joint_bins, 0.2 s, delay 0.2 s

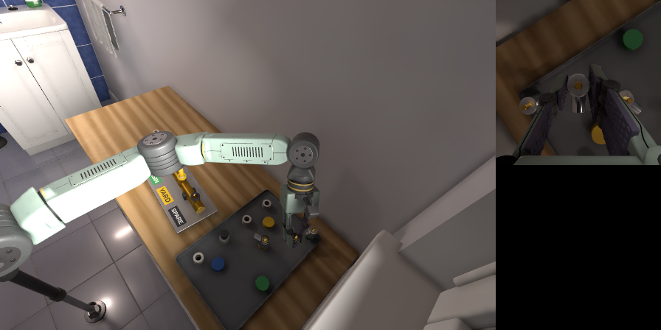R joints -10 90 71 63 75 95 62, 778 -320 93, -21 -40 -89, -88 48 -1, 26. Torso joints 588. Base. Camera 460 -421 688, 46 47 -75, 78 -62 10

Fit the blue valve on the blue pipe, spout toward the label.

97 129 122 171 126 120 82 0 128 128 128 128
